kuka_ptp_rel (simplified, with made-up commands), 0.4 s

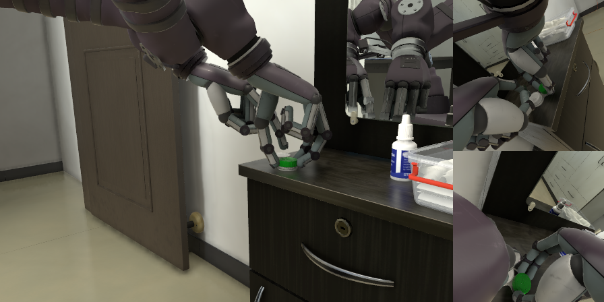R joints 46 30 43 107 -96 53 102, 656 -417 640, 6 2 -100, 64 -76 2, 22, tips 15 22 139, 24 59 141, 7 60 140, -9 34 59, -22 34 53. L joints -36 70 10 46 -5 36 -28, 669 -320 645, 6 -14 -99, -41 90 -15, 0, tips 35 -89 105, 30 -117 140, 5 -32 67, -9 -30 61, -22 -30 56. Torso joints 182. Camera 92 -680 789, 81 54 -21, 55 -84 -4

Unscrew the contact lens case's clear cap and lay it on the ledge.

R: PTP_REL {A1 2.80, A2 0.89, A3 0.69, A4 -3.12, A5 1.79, A6 -8.16, A7 -13.65}
R: GRIP(7.5)
R: SET_ring({ring_x 0.0, ring_y 1.9, ring_z -0.6})
R: SET_little({little_x -1.0, little_y 0.9, little_z -0.5})
L: PTP_REL {A1 -0.12, A2 2.05, A3 0.64, A4 -3.79, A5 -0.81, A6 1.77, A7 0.18}
